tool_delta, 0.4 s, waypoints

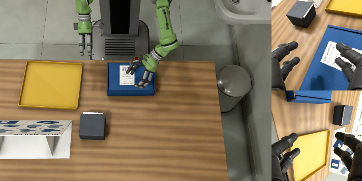R -185 1398 818, 3 77 -64, 3 -64 -76, 75, tips 19 -46 147, 18 45 147, -18 45 147, -18 -45 147. L 53 1433 681, -61 66 -44, -40 22 89, 75, tips 18 46 147, 18 -46 147, -18 -45 147, -18 50 147. Base. Camera 2399, 4 92 40, 100 -4 0

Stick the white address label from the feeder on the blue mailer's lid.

R500500500500500500501t500500500i500500500m500501500r500500500 L462501406499500501501t500500500i500500500m500499500r500497500 B500500500
